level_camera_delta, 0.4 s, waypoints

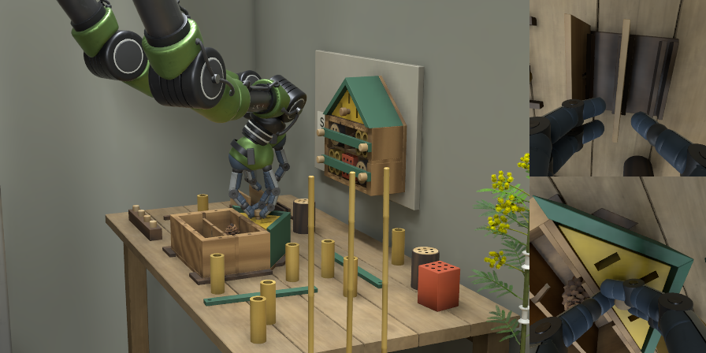R -21 458 1732, 7 100 -6, 100 -7 0, 0, tips 0 -9 145, 12 -6 140, -12 15 146. L -4 469 2022, -8 100 -4, 92 8 38, 23, tips 0 21 145, 12 -19 146, -12 -19 146. Base. Camera 555, 0 22 98, 100 1 0

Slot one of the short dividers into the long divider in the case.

R500499500500500500500t500499500i500501500m500501500 L499521500500500500491t500495500i500504500m500504500 B500500500
